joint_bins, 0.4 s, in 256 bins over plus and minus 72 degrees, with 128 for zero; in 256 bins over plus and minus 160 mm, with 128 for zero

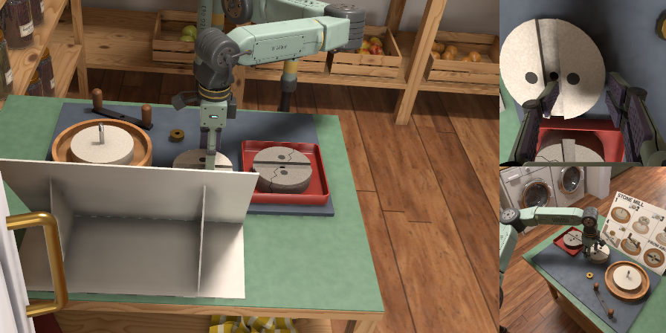R joints -51 103 83 98 79 93 30, 749 4 57, 5 1 -100, -98 -19 -5, 62. Torso joints 521. Camera 1773 158 886, -77 -5 -64, -14 99 10

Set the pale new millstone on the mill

128 128 128 128 128 127 128 86 128
